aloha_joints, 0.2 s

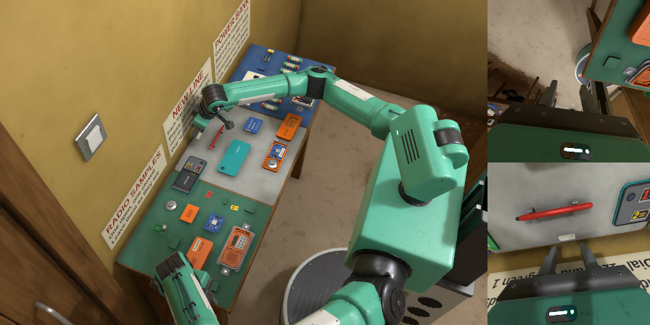R joints 73 33 -70 81 -121 82 -136, 759 -211 43, 37 0 -93, 0 100 0, 46. L joints -42 131 24 113 123 -76 -144, 440 367 81, -38 4 -92, 0 -100 -4, 46. Torso joints 550. Base. Camera 232 625 1240, 22 -52 -82, -92 -39 0
[-0.738, 2.281, 0.419, 1.978, 2.146, -1.324, -2.515, 0.42, 1.272, 0.581, -1.214, 1.416, -2.110, 1.438, -2.374, 0.42, 0.550, 0.000, 0.000, 0.000]

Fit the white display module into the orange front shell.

[-0.738, 2.281, 0.419, 1.979, 2.146, -1.323, -2.515, 0.42, 1.251, 0.584, -1.221, 1.413, -2.127, 1.409, -2.363, 0.42, 0.550, 0.000, 0.000, 0.000]
